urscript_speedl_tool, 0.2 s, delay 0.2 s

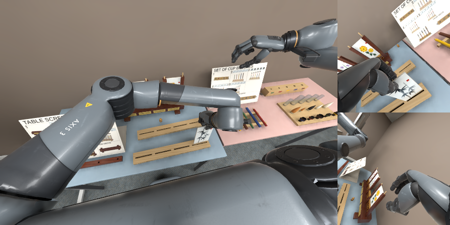R 299 270 450, -47 87 15, -83 -49 27, 31, tips 17 23 124, 26 70 124, 6 70 124, -13 40 67. L 193 513 270, 3 99 -12, 22 -12 -97, 0, tips 16 -41 123, 24 -56 124, 6 -56 124, -13 -41 59. Base. Head -12 55. Camera 722, 0 82 57, 100 0 0

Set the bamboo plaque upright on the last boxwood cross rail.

speedl(in_tool([0.000, 0.000, 0.000, 0.00, 0.00, 0.00]), a=5) # right
rq_move(174) # right
set_thumb([0.000, 0.000, 0.000]) # right
set_index([0.000, 0.000, 0.000]) # right
set_middle([0.000, 0.000, 0.000]) # right
set_ring([0.000, 0.000, 0.000]) # right
speedl(in_tool([0.000, 0.000, 0.000, 0.00, 0.00, 0.00]), a=5) # left
rq_move(255) # left
set_thumb([0.000, 0.000, 0.000]) # left
set_index([0.000, 0.000, 0.000]) # left
set_middle([0.000, 0.000, 0.000]) # left
set_ring([0.000, -0.005, -0.008]) # left
set_base([0.000, 0.000, 0.00])
set_head([0.00, 0.00])
